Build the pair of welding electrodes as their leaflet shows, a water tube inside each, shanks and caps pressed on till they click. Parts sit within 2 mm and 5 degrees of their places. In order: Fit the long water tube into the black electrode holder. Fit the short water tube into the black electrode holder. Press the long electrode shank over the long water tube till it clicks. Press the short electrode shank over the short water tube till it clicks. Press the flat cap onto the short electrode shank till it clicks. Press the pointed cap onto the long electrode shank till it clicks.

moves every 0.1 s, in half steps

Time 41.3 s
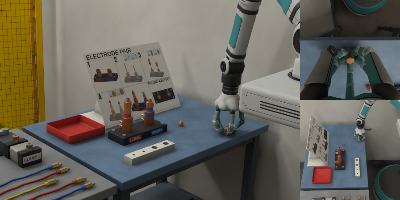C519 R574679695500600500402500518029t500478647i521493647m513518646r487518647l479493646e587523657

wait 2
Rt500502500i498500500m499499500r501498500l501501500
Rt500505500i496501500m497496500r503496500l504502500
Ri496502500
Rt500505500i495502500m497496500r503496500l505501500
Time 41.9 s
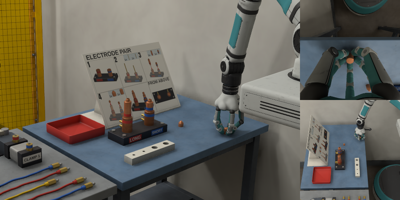C519 R574679695500600500402500518021t500482646i518494647m511515647r489515647l482495647e587523657

Rt500505500i495502500m497496500r503496500l505501500
Rt500505500i495501500m497496500r503496500l505501500
Rt500499500i495502500m500499500r501499500l501500500
Rt500506497i491503495m494492495r506492495l509503495
Rt500517489i478507484m486480484r515480484l523508484
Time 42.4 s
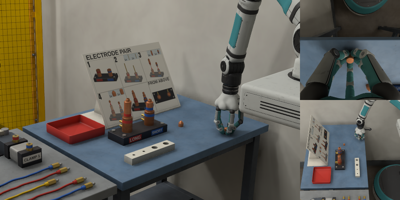C519 R574679695500600500402500518017t500484647i515495648m510513647r490513648l484495647e587523657

Rt500526482i467511472m479471472r521471471l534511472
R502496499t500526481i466512470m478470469r522469468l535512469
R500484500i467512471l534512470
R493470498503500501500m479470470r521469469l533512471
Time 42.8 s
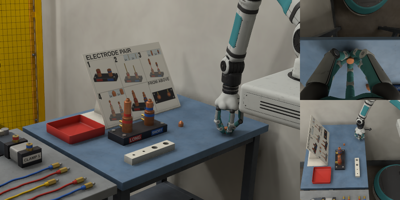C519 R574678695500600500402500518013t500487645i513495646m508513646r492513646l487495646e588522657

R472456497509500503500
R446448495515500508500l533513471
R422448494520500510500
R408452495521500512500
